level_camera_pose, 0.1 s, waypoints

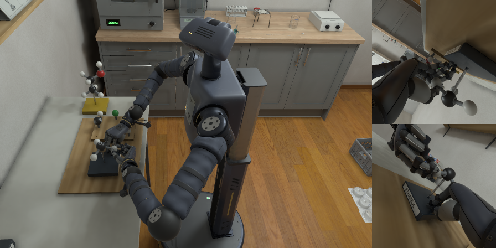R -309 994 936, -32 81 -49, -42 -58 -70, 0, tips 14 52 121, 25 52 126, 6 56 126, -10 41 63, -21 39 57. L -276 916 872, -81 -2 59, -51 -47 -72, 17, tips 16 -38 122, 24 -71 126, 2 -68 126, -10 -43 56, -22 -42 51. Base. Camera 1038, 2 65 76, 100 -4 0
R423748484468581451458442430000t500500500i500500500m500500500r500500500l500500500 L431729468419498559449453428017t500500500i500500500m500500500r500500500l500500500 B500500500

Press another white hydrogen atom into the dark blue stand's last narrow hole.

R423754484470583452456444430000t501497501i498494498m500491498r500500499 L428729467418496557451453427003t504470484i496528491m503523491l501501501
